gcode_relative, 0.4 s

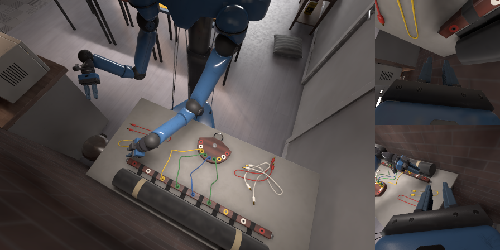R 514 -371 303, 74 52 -42, 57 -82 0, 27. L 675 -73 152, 35 -61 -71, 87 49 0, 27. Base. Camera 775 348 1080, -38 -20 -90, -43 90 -1

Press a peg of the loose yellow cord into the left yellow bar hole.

M100 (base) 0.2 -31.1 0.0
